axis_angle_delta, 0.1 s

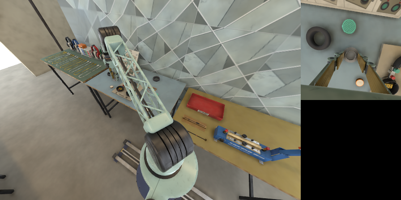R 936 -521 31, 0 0 -100, -100 0 0, 60. Base. Camera 20 143 792, 34 -57 -75, -86 -52 0

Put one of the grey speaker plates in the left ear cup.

position: 0.0 0.0 0.0; gripper: 4.2
base: 0.0 0.0 0.0
